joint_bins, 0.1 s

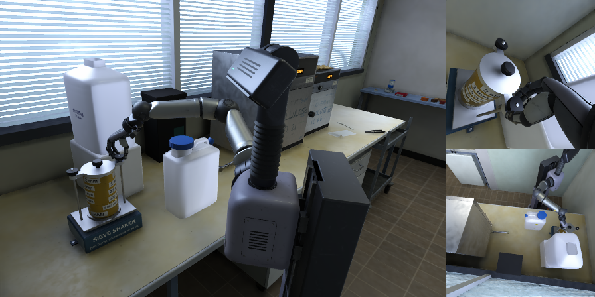R joints 141 56 41 90 -78 -52 23, 573 -279 294, 1 0 -100, 100 6 0, 29, tips 13 17 105, 18 58 105, 3 59 105, -11 53 102. Torso joints 730. Base. Camera 65 588 769, 13 -90 -41, -99 -16 5

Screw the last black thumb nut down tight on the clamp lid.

127 124 128 127 129 129 130 108 128 127 128 128 129 128 128 129 128 128 129 128 128 128 128 128
